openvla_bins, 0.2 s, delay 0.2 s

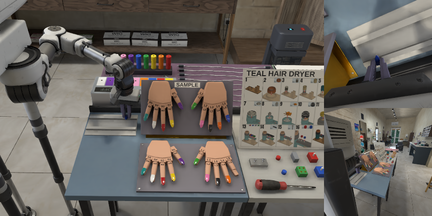R -148 28 1185, -2 77 63, -99 -10 9, 12. Base. Camera 1665, 2 -77 -64

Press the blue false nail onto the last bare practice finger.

129 109 111 128 127 127 0 128 128 128
